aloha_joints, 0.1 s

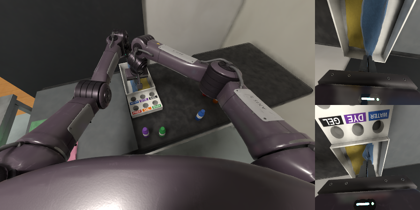R joints 79 -5 -80 55 -69 -25 123, 604 134 114, 35 21 -91, -33 94 9, 3. L joints 64 -1 -4 30 -3 -74 27, 784 202 113, 34 2 -94, -33 94 -9, 3. Torso joints 619. Base. Camera 126 2 617, 52 0 -85, 1 -100 0
[1.120, -0.018, -0.078, 0.519, -0.056, -1.290, 0.474, 0.03, 1.378, -0.085, -1.403, 0.967, -1.200, -0.444, 2.152, 0.02, 0.619, 0.000, 0.000, 0.000]

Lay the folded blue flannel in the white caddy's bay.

[1.084, -0.031, -0.087, 0.539, -0.043, -1.231, 0.483, 0.05, 1.345, -0.028, -1.405, 1.011, -1.157, -0.440, 2.127, 0.04, 0.619, 0.000, 0.000, 0.000]
